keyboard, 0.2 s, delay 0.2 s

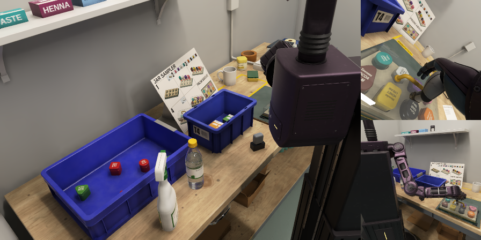R 472 742 1232, -6 97 23, -66 -21 72, 40, tips 12 9 104, 20 62 105, 5 62 105, -8 34 55, -19 34 48. Base. Camera 846, -5 57 82, 100 9 0

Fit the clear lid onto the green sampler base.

> a10 r38 s20 x6 thumb 0 1 0 little 1 0 1
